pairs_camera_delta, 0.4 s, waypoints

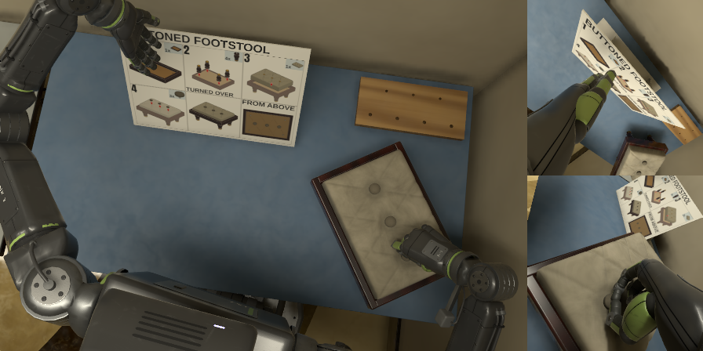R 313 170 1066, 0 19 98, -77 -63 12, 0, tips 17 39 105, 21 49 106, 7 45 63, -10 43 56, -22 42 51. L -152 -247 904, 88 23 42, 44 -3 -90, 30, tips 55 -104 75, 27 -144 97, 4 -154 102, -18 -145 98, -40 -123 85. Base. Camera 1236, 0 -18 -98

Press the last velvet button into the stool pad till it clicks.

R: position x=+0 y=+0 z=-1 thumb thumb_x=+1 thumb_y=+8 thumb_z=-4 index index_x=+0 index_y=-6 index_z=-3 middle middle_x=+0 middle_y=+0 middle_z=+0 ring ring_x=+0 ring_y=+0 ring_z=+0 little little_x=+0 little_y=+0 little_z=+0 | L: position x=+1 y=+0 z=+0 grip=+1 thumb thumb_x=+0 thumb_y=+0 thumb_z=+0 index index_x=+0 index_y=+0 index_z=+0 ring ring_x=+0 ring_y=+0 ring_z=+0 | base forward=+0 left=+0 turn_left=+0.0
